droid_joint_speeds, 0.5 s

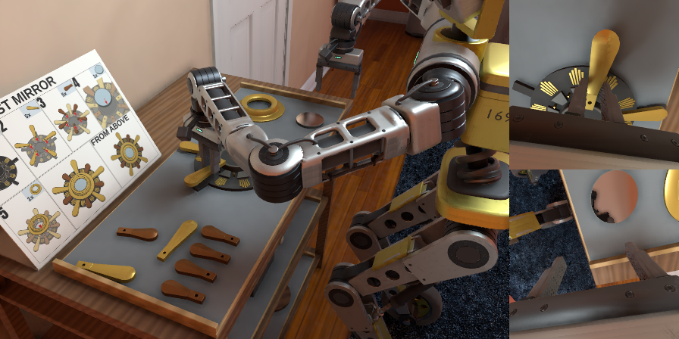R joints 108 52 -107 133 -84 81 -10, 315 -171 875, 0 0 -100, 100 -2 0, 90. L joints 73 45 -70 89 -102 97 113, 493 246 837, 0 0 -100, 95 -31 0, 20. Torso joints 319. Base. Camera 63 972 1457, 32 -73 -60, -91 -41 1

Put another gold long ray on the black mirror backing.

[0.00, 0.00, 0.00, 0.00, 0.00, 0.00, 0.00, 0.18, -0.04, 0.00, -0.01, 0.00, -0.03, -0.04, 0.01, 1.00, 0.000, 0.000, 0.000, 0.000]
